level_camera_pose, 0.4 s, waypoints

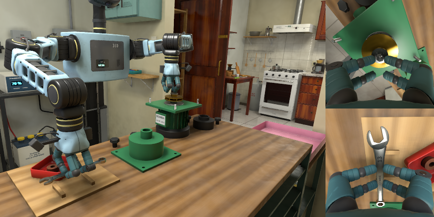R -217 326 525, 1 100 0, -72 0 70, 8, tips 19 -12 107, 19 12 108, -19 12 108, -19 -11 107. L 38 192 990, 0 100 0, 23 0 -97, 14, tips 18 15 109, 19 -15 109, -19 -15 109, -19 15 109. Base. Camera 1253, 1 25 97, 100 -3 0
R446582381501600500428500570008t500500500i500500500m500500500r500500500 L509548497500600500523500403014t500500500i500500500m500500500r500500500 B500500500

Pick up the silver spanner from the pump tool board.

R446581381500600500428500570000t500510493i500484486m500484486r500515488 L513548494500600500599500483015
